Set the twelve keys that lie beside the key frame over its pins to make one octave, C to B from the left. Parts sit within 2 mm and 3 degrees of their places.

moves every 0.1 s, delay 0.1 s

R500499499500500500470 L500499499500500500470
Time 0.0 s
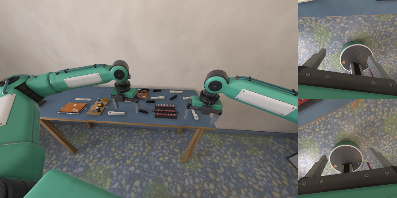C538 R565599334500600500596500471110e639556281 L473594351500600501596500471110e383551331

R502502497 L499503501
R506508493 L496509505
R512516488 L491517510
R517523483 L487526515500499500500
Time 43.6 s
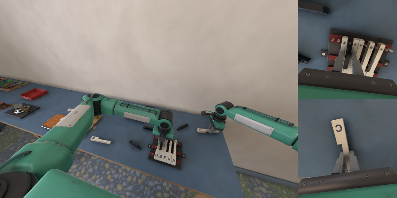C538 R611652355500600500512500599012e645575272 L522647333500600500596500472016e431583349

R487462496500495500500 L496478509500502500500e495487502
R476466494500491500500 L492475519500505499500e490485501
R466477492500486500500 L488481531501516499500e484485500
R458487490500483500500 L485489539502527499540e483486499
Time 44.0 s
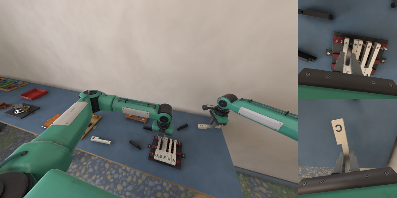C538 R606638354500600500505500600012e645569272 L521638337500600501595500468016e428578350

R456494489500482500500 L484494542502532500540
R455496489500482500500 L484496542503533500540
R455498489500482500500e487499517 L484498541503533500535
R456499489500482500500e486500517 L484499541503533500500
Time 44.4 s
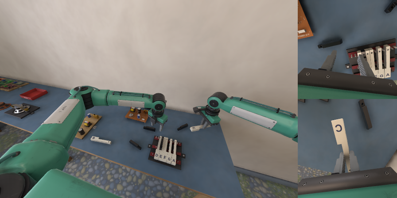C538 R588634350500600500478500598012e642568276 L515635355501600503571501430063e421572349

R456499489500482500500e485500518 L485499541503533500500
R456499488500482500500 L485499541503533501500
R457499489500483500500 L485499541503533501500e495496499
R456499489500482500500 L485498542504534501500e496494499
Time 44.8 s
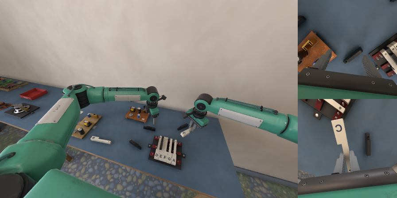C538 R568633346500600500452500588012e636566284 L508635374503600506529505404080e416570348

R456500488500482500500 L485499542504534501500e500498500
R456500488500482500500 L486500542504532502500e503498501
R456499489500482501500 L488499544504529502500
R456499488500482501500 L491499545504524502500
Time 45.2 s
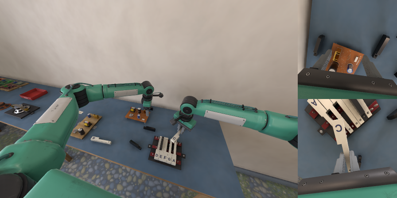C538 R549634341501600501430500572012e627567293 L502635393505599509480510403080e415568348

R457500488500482500500 L497501541503514501500
R457501488500482500500 L504505534
R457503489500482500500 L505509521
R459506490500483500500 L503511507
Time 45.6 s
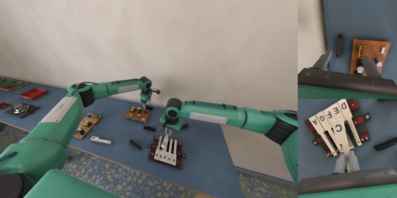C538 R530634337500600500413500550012e614568302 L500636411505599511458512410080e423570349

R464511490500486500500e470505514 L501507500
R470515491500490501500
R484515495501495501500 L501499498
R495513497
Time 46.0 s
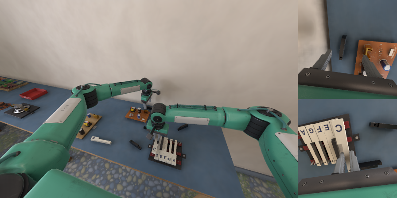C538 R514639333500600500405500530012e601571308 L501640413505599511458512410080e425572349

R500507499
hold
hold
hold
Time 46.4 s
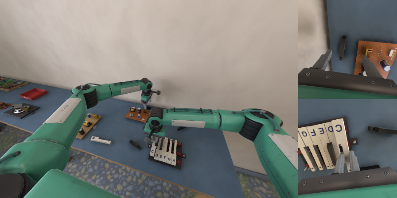C538 R512643333500600501404500529012e600573308 L501640413505599511458512410080e425572349

hold
R502499499
R503499499 L502499498
hold
hold
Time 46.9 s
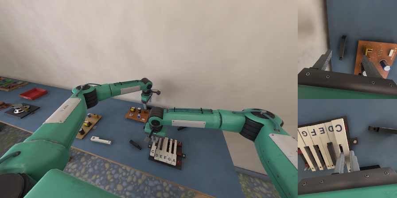C538 R512643333500600501404500529012e600573308 L501640413505599511458512410080e425572349

hold
R500503499499500499500 L502503505500500500460
R500507499 L503508511500501500460
R500508499 L504516511500501500461
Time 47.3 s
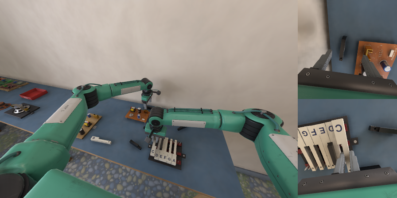C538 R512643333500600500404500529012e600574308 L501640414505599511458512410068e426572350

R501508499 L504521509e519510502
R501507499 L502518505
R501507499 L501512502501500500494
R500507498 L500506500
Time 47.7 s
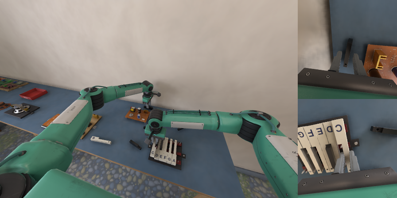C538 R512647333501600500404501529012e599576308 L502649418505599511457512410029e432576350

R500506498 L501501499500500500477
R501506499
R501506499
R501504499
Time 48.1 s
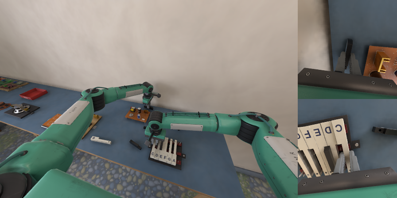C538 R513651333501600500404501529012e599578308 L503651418505599511457512410011e433577350

hold
hold
R501501499500500500510 L500492499
R501500499500500500505 L500483499
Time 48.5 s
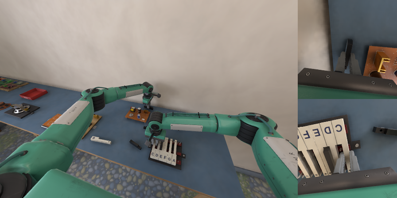C538 R513651333500600500404500529012e599578308 L503650418505599511457512410011e432577350

R500493499 L500471499
R500483499 L500462496
R502471499500502500500 L496459486e488480501
R506464501500504500500 L494464473e476481497
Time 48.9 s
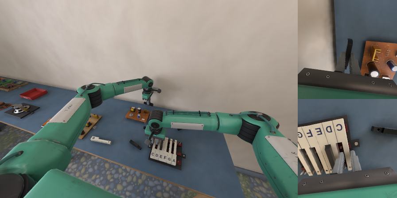C538 R513647332500600499404501529017e599577308 L502637417505599511457512410011e430572350

R519470510500510500500 L494478460500504500500e473489496
R532481519500516500540 L497492449499510501500e473496494
R540489524500519500540 L503499445498519503500e481497495
R541495524500519500540 L508500445498527504500
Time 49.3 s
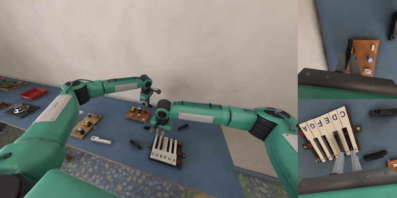C538 R523635339500600500411500546029e606570306 L500629400505599511448512416011e417565348

R541497524500519500540 L511500444498532504500
R540498524501519500500e519497489 L513500445498532504500
R540499525501519500500e518496489 L514500445498532504500
R540499524500519500500 L515499446498532503500
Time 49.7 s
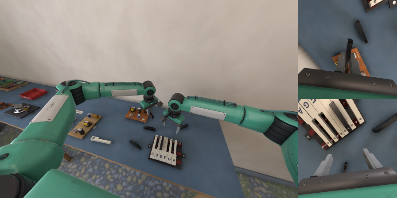C538 R541635350500600500428500570080e616569300 L505629376503600507415506448011e413565347

R540500524500519500500 L515500446498533503500
R540502523501518500500 L514501446497532502500
R537504522501516500500 L514503446497532502500e515501504
R532505519500512499500 L513505449498530502500e519500505
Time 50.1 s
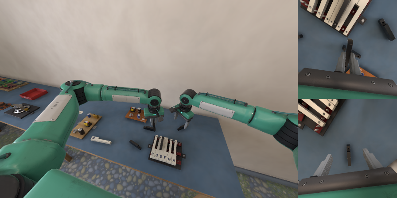C538 R558636360500600500451500587080e622569296 L511630353502600503400502494011e417565348

R522508513500507499500e501504499 L512510454498525501500
R511510506 L509514465498517501500
R503504502 L505513480499509500500
R500502499 L502514491
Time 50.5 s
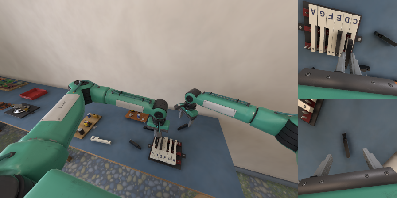C538 R566639366500600499459501591080e624570295 L516634335500600501404500528011e424565350

L500508498
hold
hold
hold
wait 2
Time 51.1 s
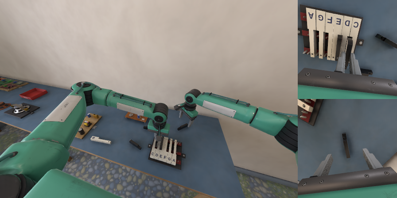C538 R566639366500600500459500591080e624570295 L516638334500600500404500529011e425568350

R499499499 L499499500
hold
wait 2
R501506498500500500460 L500503499
R502513498500500500460 L500507499
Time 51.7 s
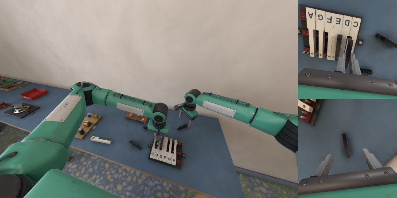C538 R566639366500600500459501591080e624570295 L516637335500600500404500528011e425568350

R502519498500500501460 L500508499
R501521499 L500507499
R500518498501500500460 L500507499
R500512499501500499469 L500507499
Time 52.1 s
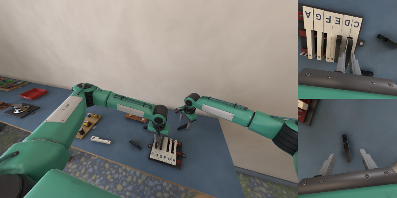C538 R567647365499600499459500591055e624575294 L516641335500600500404500528011e425570350

R500506499 L499507498
R499501499500500500476 L499508499500500500500
L500507499
R500499499 L500506499
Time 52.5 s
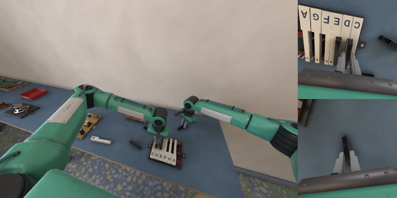C538 R567651365500600500459500591012e623576294 L516645334500600500404500528011e426572350

hold
hold
hold
R500492499 L500499499500500500510
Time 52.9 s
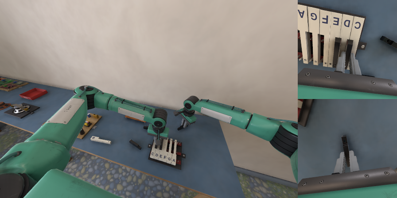C538 R567651365500600500459500591011e623576294 L516646334500600500404500528011e426573350

R500483499 L500498499500500500505
R499472499e501487501 L500492499
R499466498500501500500e502481501 L499485500
R496465494500508500500 L495478507500499500500
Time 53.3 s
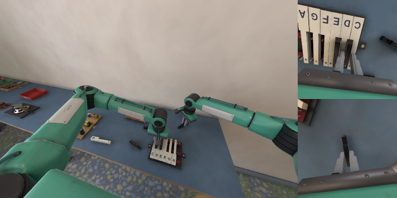C538 R567645365500600500459500591011e624573294 L516645334500600500404500528016e426572350

R492471488499516500500 L490475515500497500500
R489479484500524500500 L483479527500490500500
R488488482500530500500 L479488535500485500540
R488494482499532501500 L478495536500484500540
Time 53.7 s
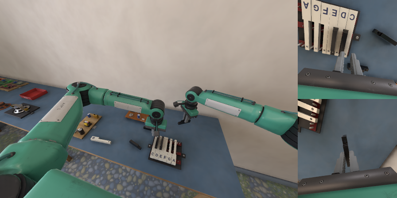C538 R564632361500600500480500598011e626567294 L511636342500600500402500521016e419567349

R487496481499532501500e500499500 L481498532500486500540
R487497480500532500500 L486499522500491501537
R487497480500532500500 L491499514500496501500
R488498480499532500500 L496500506501499500500
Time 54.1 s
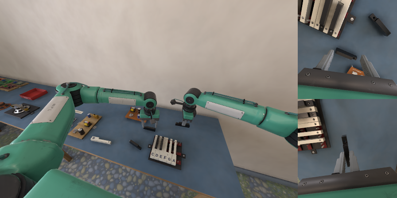C538 R558630353500600500529500596011e628567292 L503635355500600499400500501080e412566346

R488498481500533500500 L499499501
R487499481500533500500e499501501 L500499499500500500500
R487500481500532500500
R487500481500532500500
